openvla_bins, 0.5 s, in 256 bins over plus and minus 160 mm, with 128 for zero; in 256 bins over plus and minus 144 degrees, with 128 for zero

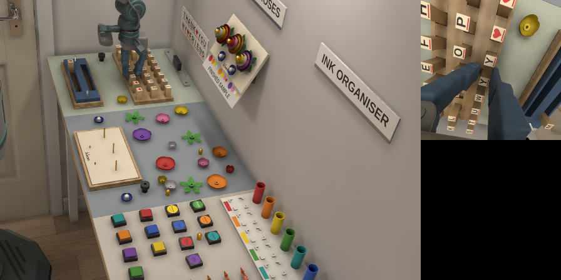R -284 -229 1832, -13 77 62, -93 12 -35, 23. Base. Camera 1886, 13 -77 -62

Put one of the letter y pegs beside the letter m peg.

129 122 124 128 128 128 0 128 128 128
